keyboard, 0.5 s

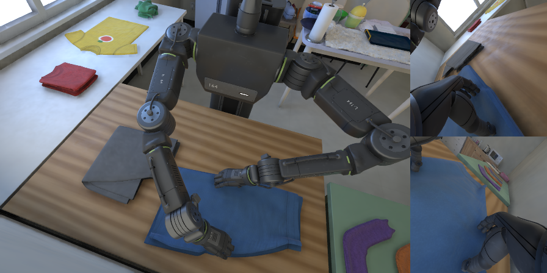R 83 690 114, 0 100 0, 96 0 -29, 65, tips 13 1 104, 18 79 105, 3 79 105, -11 79 102, -23 80 90. L 140 691 310, 0 100 0, 96 0 -28, 66, tips 13 0 104, 18 -79 105, 4 -79 105, -10 -79 102, -23 -80 90. Base. Camera 712, 6 80 60, 100 -7 0

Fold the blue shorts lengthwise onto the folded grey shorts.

R> f6 L> f5 w1 thumb -1 0 0 middle -1 0 0
